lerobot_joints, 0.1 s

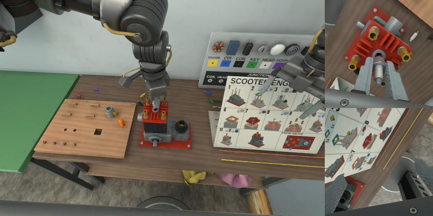R joints 140 46 -131 125 -70 25 -150, 428 -341 266, 0 0 -100, -76 -65 0, 110. L joints 115 6 -108 107 -68 20 120, 460 44 206, 0 -1 -100, 94 33 0, 19. Torso joints 742. Base. Camera 125 4 607, 61 3 -79, 5 -100 0
{"right_j1.pos": 139.7, "right_j2.pos": 45.7, "right_j3.pos": -131.4, "right_j4.pos": 124.6, "right_j5.pos": -69.6, "right_j6.pos": 25.4, "right_j7.pos": -149.7, "right_grip.pos": 100, "left_j1.pos": 115.4, "left_j2.pos": 6.4, "left_j3.pos": -108.0, "left_j4.pos": 107.3, "left_j5.pos": -67.9, "left_j6.pos": 19.7, "left_j7.pos": 120.3, "left_grip.pos": 18, "t1.pos": 742.4, "forward.pos": 0.0, "left.pos": 0.0, "turn_left.pos": 0.0}

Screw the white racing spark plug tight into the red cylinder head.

{"right_j1.pos": 139.7, "right_j2.pos": 45.7, "right_j3.pos": -131.4, "right_j4.pos": 124.6, "right_j5.pos": -69.6, "right_j6.pos": 25.4, "right_j7.pos": -149.7, "right_grip.pos": 100, "left_j1.pos": 114.6, "left_j2.pos": 6.3, "left_j3.pos": -108.4, "left_j4.pos": 107.2, "left_j5.pos": -67.6, "left_j6.pos": 18.8, "left_j7.pos": 120.2, "left_grip.pos": 8, "t1.pos": 742.4, "forward.pos": 0.0, "left.pos": 0.0, "turn_left.pos": 0.0}
